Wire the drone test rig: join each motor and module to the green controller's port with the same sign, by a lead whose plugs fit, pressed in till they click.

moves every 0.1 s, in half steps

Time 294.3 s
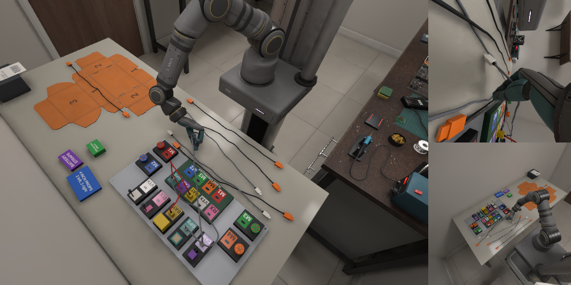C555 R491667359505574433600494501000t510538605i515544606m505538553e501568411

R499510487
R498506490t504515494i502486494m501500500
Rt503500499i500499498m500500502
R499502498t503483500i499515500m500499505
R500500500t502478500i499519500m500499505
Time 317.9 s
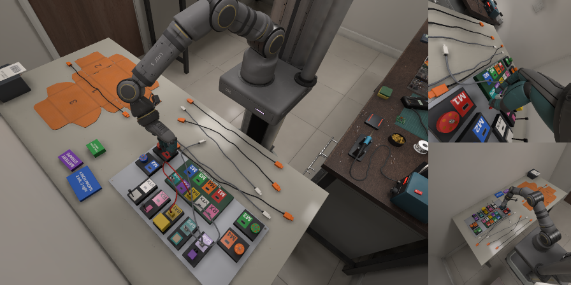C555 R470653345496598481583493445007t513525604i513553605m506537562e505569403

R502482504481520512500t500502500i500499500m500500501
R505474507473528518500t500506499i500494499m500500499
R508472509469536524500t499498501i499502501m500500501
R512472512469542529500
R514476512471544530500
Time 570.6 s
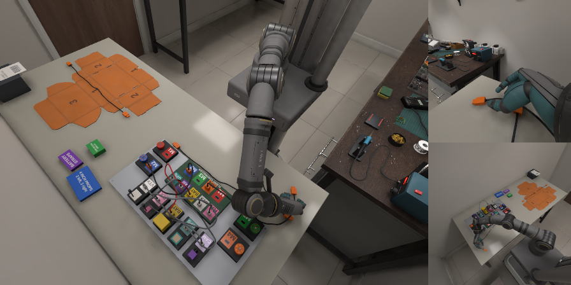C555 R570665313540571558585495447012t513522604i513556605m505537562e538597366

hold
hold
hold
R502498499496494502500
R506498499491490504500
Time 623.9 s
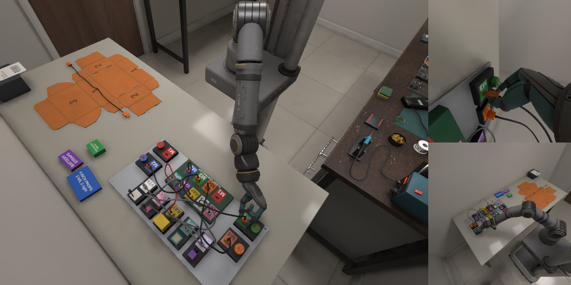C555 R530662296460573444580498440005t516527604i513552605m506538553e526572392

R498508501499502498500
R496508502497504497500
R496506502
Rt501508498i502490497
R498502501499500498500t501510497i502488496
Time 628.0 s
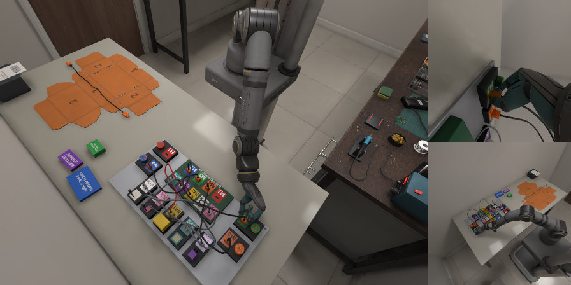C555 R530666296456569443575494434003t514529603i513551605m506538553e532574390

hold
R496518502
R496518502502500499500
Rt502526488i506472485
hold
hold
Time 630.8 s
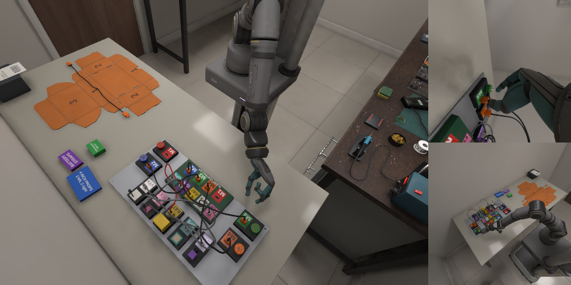C555 R535653312460575447573491432012t513523604i513557605m506537557e533557403

R442452603517528449500
R426466595516532447500t500499500m500499503
R415474591514536446500m500500502
R406480589511536450500
R399484589509538450500
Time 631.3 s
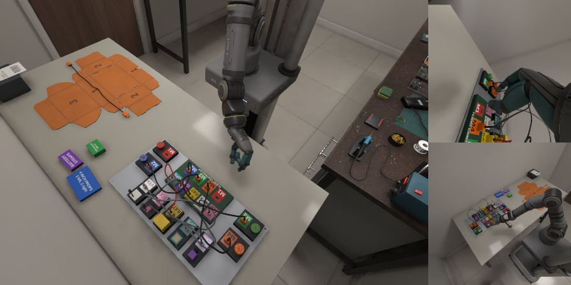C555 R522646333481590462549475417012t513522604i513557605m506537562e520547419

R393490590507540451500
R388494590505540452500
R380498591505540452500
R376500591504540453500
R371502591504540453500
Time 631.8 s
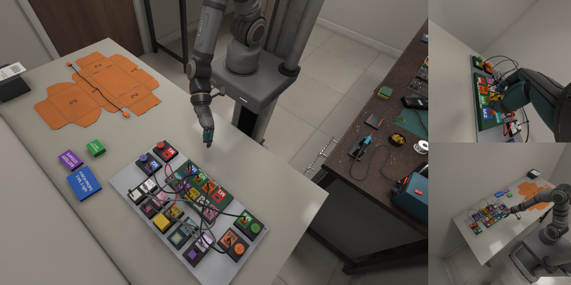C555 R499645352503595468513468406013t513522604i513557605m506537562e513545430

R370504591502540455500
R369508590503538457500
R369512590501536458500
R368514588502534460500
R367516586500534461500
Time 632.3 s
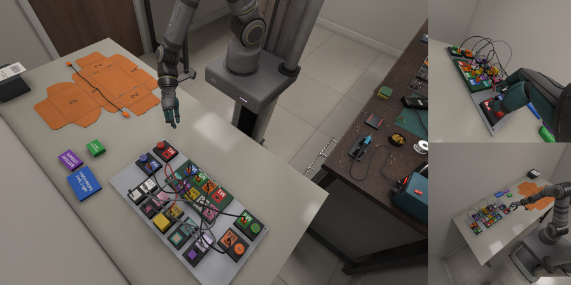C555 R472646371524591465477470407013t513522604i513557605m506537562e502548435

R367518586501534462500
R367520586502532464500
R369522585500532465500
R368526583501530467500
R368530583499530468500
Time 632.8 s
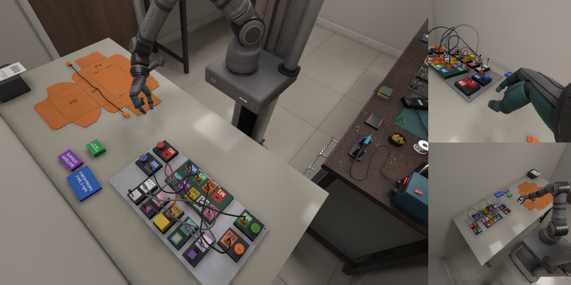C555 R445650389538582458450480416013t513522604i513557605m506537562e488559438

R369534581500530470500
R375540578499530472500
R382546571498528475500
R400550561498522479500
R419552548497518484500
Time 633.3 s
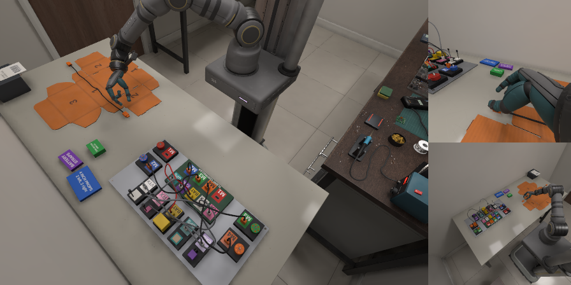C555 R419658404545573449431492428013t513522604i513557605m506537562e474578443

R445546530498512490500
R468538516
R485526506
R494514502
R497506499502500499500
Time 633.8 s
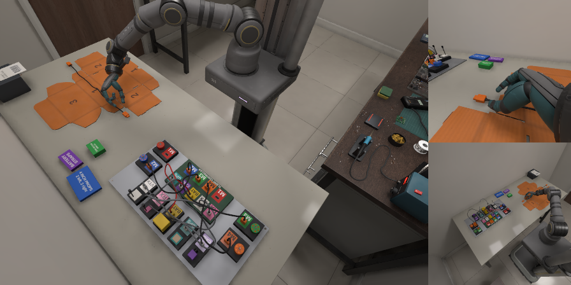C555 R412666409546570446428495431013t513522604i513557605m506537562e470590446

hold
hold
R500500500
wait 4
R501500497
hold
hold
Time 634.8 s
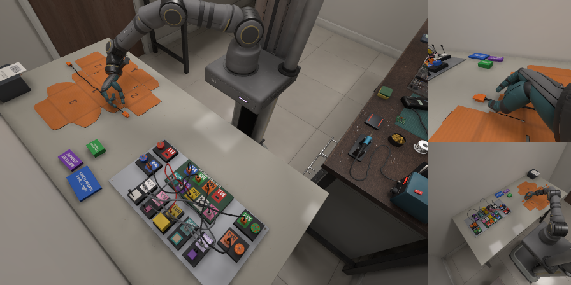C555 R412666409546571447428496431013t513522604i513557605m506537562e470590446

R502500499
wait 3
R499500494498502501500
R502502488
R507508482
R516512478
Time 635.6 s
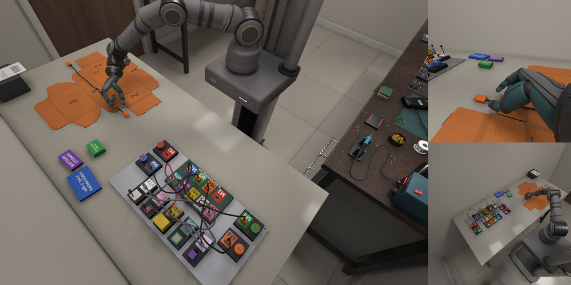C555 R412667407546570446427495432013t513522604i513557605m506537562e470590445

R520518476
R523520477
R521522478
R518524481
R512522488
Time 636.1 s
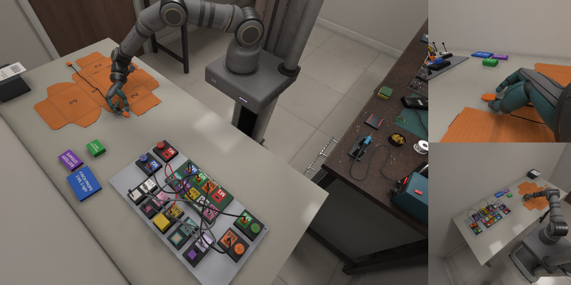C555 R416671402546570446427495432013t513522604i513557605m506537562e470589443

R507516495
hold
R501508497
Rt497500501i500499501
Rt497503501i500497501
Ri500496500
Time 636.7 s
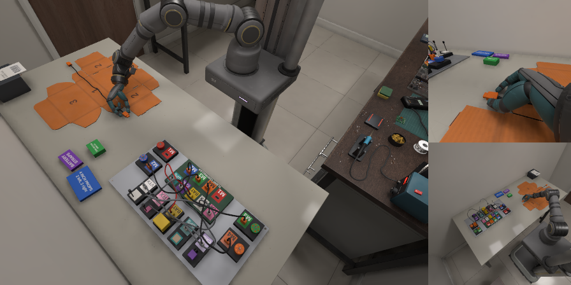C555 R417672402546570445427495432011t516523605i513556606m506537562e470590443

Rt497505500i500494500
Rt496506500i500493500
Rt496506500i500493500
Rt497505498i500494498
Rt498513495i502487495m500500498
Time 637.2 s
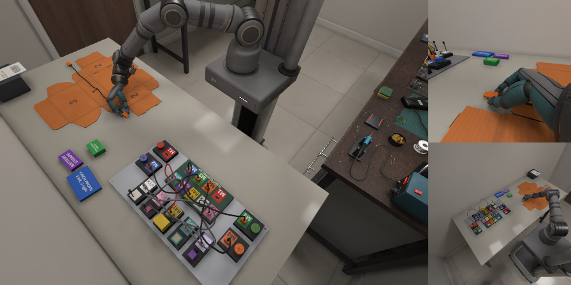C555 R417672402546570445427494432006t516526606i513553607m506537562e470590443

Rt499520492i503480491m500500497
Rt499520492i503479491
R503508501t500520492i504478491m500500497
hold
Rm500500497
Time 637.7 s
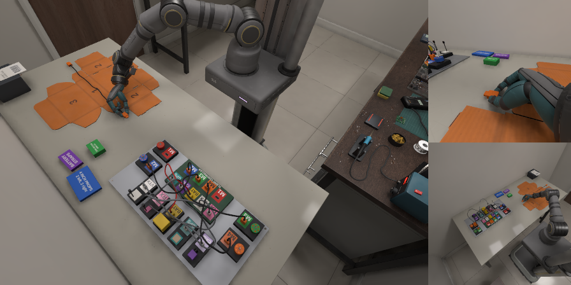C555 R417672401546570445427494432003t516529604i513552606m506537558e470590443

hold
hold
R502496504i504479491m500500498
R502480504503498501500
R502448504502494504500
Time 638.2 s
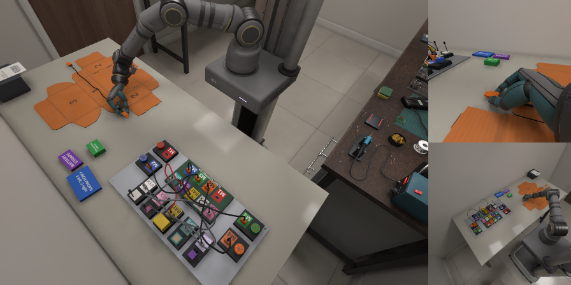C555 R417671402546571446427494431003t516528604i513552606m506537555e471589443

R506416504501488506500t499516494i503481493m500500498
R512392508501482508500t498510497i502487496
R520382511503476512500i502488496m500501498
R532380514504468514500t499512496i503486495
R544382520505462517500t500515495i503484494
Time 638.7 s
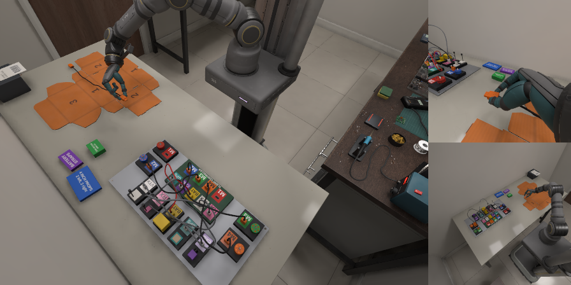C555 R421648404547575454440490421005t515527605i513552606m506538552e476575442

R558392523506456519500t501517494i503482493
R571404524507452521500t501519493i503481492
R584422518507448521500t501521492i503479491
R594436516507446521500e557436501
R602452510506444519500t502521492e560440502
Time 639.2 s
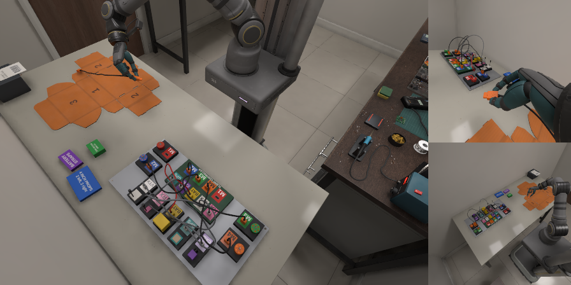C555 R437631409547585475472487405004t512528604i519551606m506538552e487559441

R611466504506444519500t504521492
R616478496505444515500t507520492i498479491
R622488489504444514500
R625496481503444512500
R627504476501446513500i504480492
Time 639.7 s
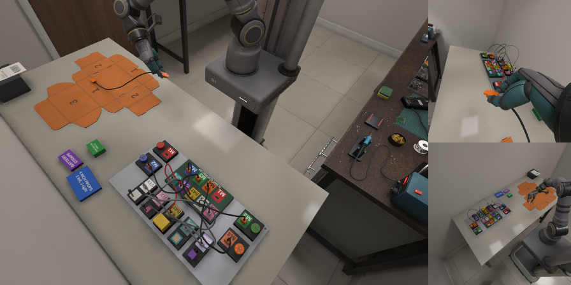C555 R462627408542590496513489401004t519528604i513551605m506538552e501548440

R626508469500450511500
R624512464500454509500
R621516458501456506500t498519493
R619518453500460504500
R617518449500462504500t497519493
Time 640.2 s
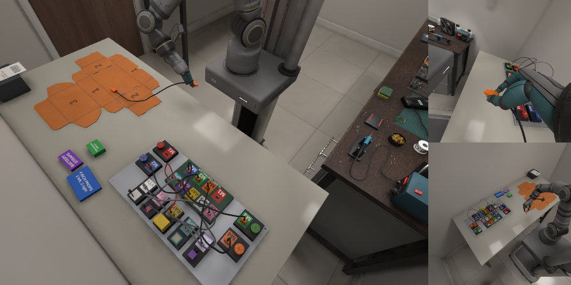C555 R488630400536593508544491411003t520528604i513551605m506538552e513542440

R614518446498466505500
R612518443498470505500t496518494i503482493
R611518439497472503500t497520492i504480491
R609516435497476503500t497520492
R607516434497478503500
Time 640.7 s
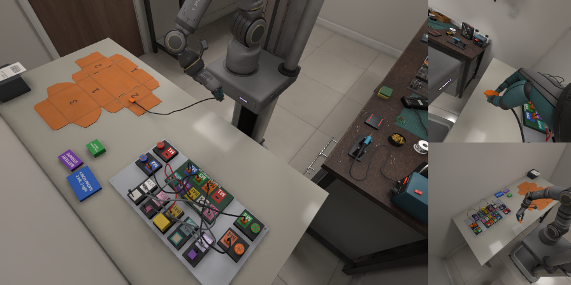C555 R511634388530594514562492422004t518528605i513551605m506538552e521541438

R605514431497482503500
R602514430496484502500
R601512426496488502500
R600512424496490502500
R598510420
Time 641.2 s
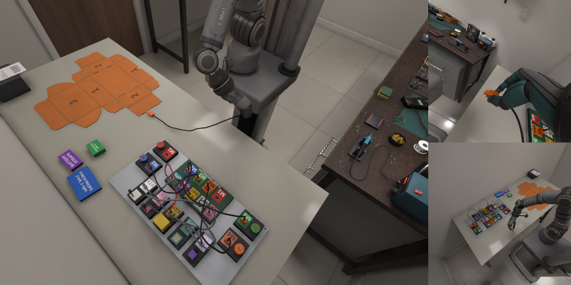C555 R533637372526595516571492430004t518528604i513551605m506538552e523541433

R596508419497496499500
R587506423t497520492
R575504431497500499500
R557502445
R539502459
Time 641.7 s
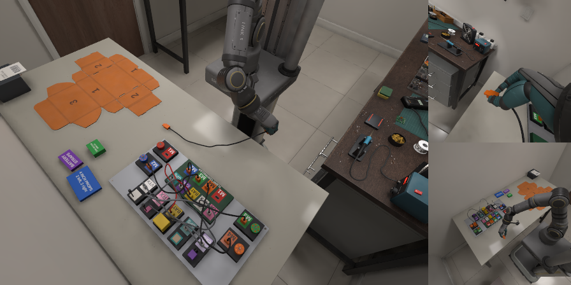C555 R550638358526595516572492431004t517528604i513551605m506538552e523544425

R524500474t496517494i503482493
R512500486t495510497i502487496
Rt496508498i502489497
Rt498509497
Rt500510497
